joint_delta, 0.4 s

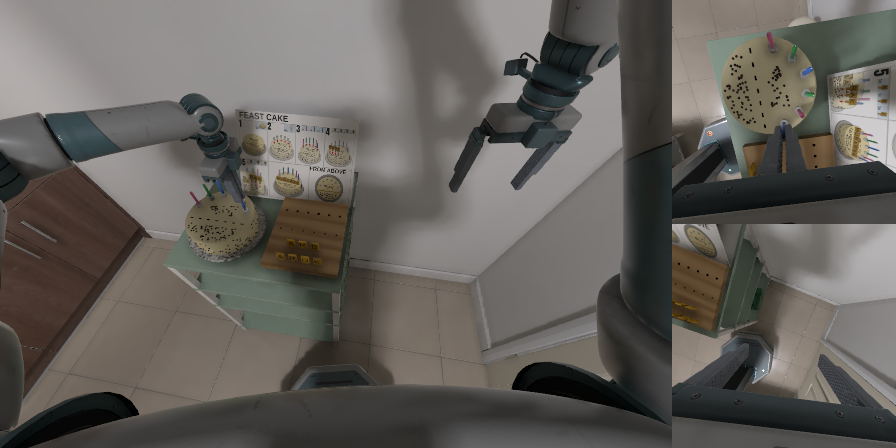R joints 142 -16 144 121 -129 -45 -63, 491 -347 333, -1 0 -100, 0 -100 0, 128. L joints 87 41 -99 93 87 -79 130, 647 257 158, 0 0 -100, 98 -22 0, 6. Torso joints 853. Base. Camera 130 -3 709, 59 -4 -81, -6 -100 0

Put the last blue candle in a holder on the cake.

L491498498495493508499494 B500500500
